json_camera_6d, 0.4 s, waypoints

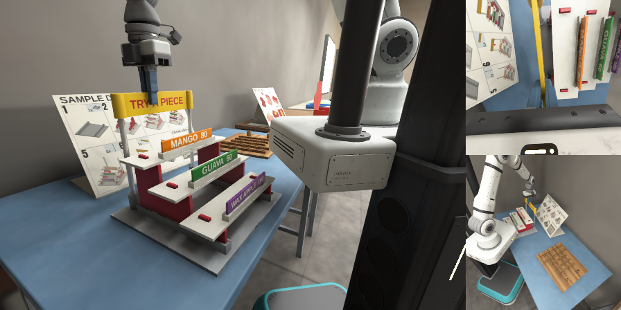R -196 -133 503, -1 95 33, 85 18 -49, 6. Base. Camera 1100, 1 -95 -32
{"arm": {"position": [-0.196, -0.133, 0.503], "rotation": [0.519, -0.274, 0.809, 0.854, 0.176, -0.489], "gripper": 0.006}, "base": [0.000, 0.000, 0.000]}

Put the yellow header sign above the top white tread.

{"arm": {"position": [-0.196, -0.118, 0.508], "rotation": [0.519, -0.275, 0.809, 0.854, 0.176, -0.489], "gripper": 0.000}, "base": [0.000, 0.000, 0.000]}
